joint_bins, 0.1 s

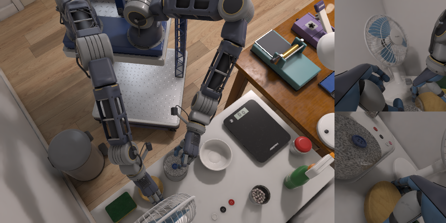R joints -34 67 -11 58 -133 -25 130, 823 249 869, 0 0 -100, 71 71 0, 81, tips 13 -18 99, 17 92 103, 3 91 105, -10 91 102. L joints -99 -69 -118 112 -55 -21 14, 745 329 980, 56 -48 -67, -83 -26 -50, 27, tips 13 -12 91, 13 -66 92, 5 -37 58, -9 -35 51. Torso joints 559. Camera 973 353 1900, -40 -8 -91, -13 99 -3

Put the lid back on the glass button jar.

128 128 128 128 128 128 128 255 128 129 129 128 128 128 128 126 128 128 127 128 128 128 128 128 128 128 128 86 128 128 128 128 128 128 128 128 128 128 128 128 128
